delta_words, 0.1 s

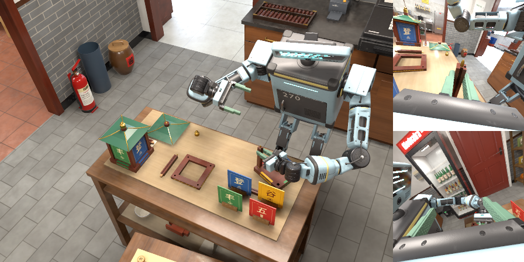R 102 1131 1251, 89 18 -41, -45 28 -85, 110. L 186 1440 1222, -58 21 79, 81 1 59, 20. Base. Camera 1609, -6 72 69, 100 9 0

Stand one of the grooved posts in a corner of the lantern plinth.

R left 1 up 1 near 1 L right 1 down 10 tipnear 1 tipright 2 close 19 B500500500
